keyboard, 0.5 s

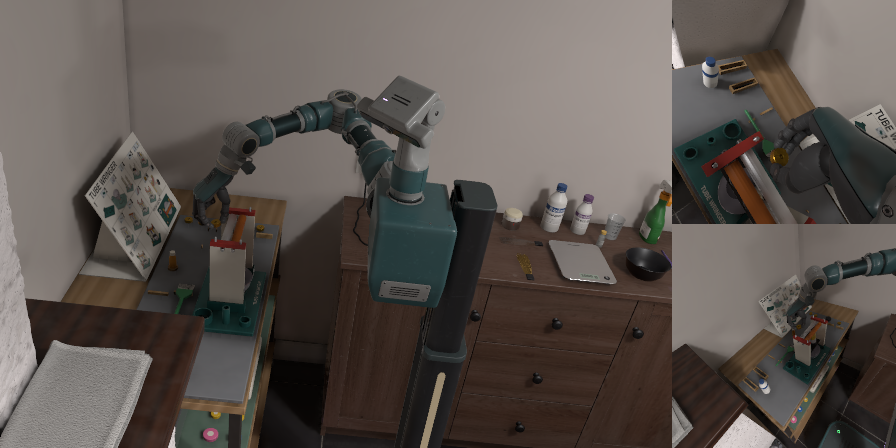R -212 918 1459, 18 98 3, -89 18 -42, 18, tips 15 31 124, 24 63 125, 6 64 125, -10 43 56, -22 42 51. Base. Camera 1194, 5 52 85, 99 -10 0

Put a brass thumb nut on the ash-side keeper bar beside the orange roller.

> d31 r18 s19 k4 q37 j1 x15
